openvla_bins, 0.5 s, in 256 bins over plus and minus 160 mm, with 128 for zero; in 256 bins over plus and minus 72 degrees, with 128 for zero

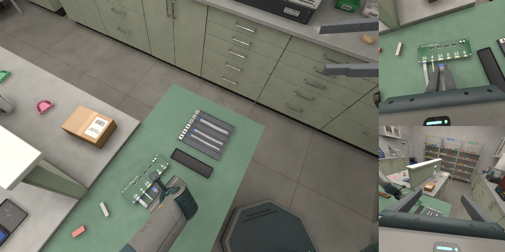R 326 -184 477, -94 -8 34, 23 -86 45, 128. L -121 239 744, -38 16 91, 62 -68 38, 14. Camera 816, 3 -47 -88

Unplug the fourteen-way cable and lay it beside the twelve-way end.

128 128 128 128 128 128 255 147 93 87 128 127 127 8
